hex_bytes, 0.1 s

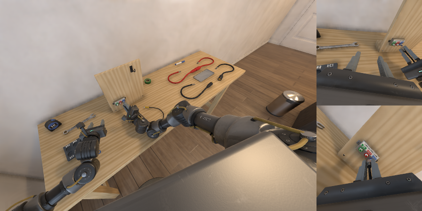R -230 600 496, -63 0 78, 37 -88 30, 13. L -354 567 333, -29 42 86, 95 0 32, 50. Base. Camera 1535, 0 77 64, 100 0 0

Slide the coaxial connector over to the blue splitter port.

7E280D80C800800800ED38008008008008008008AB800800800
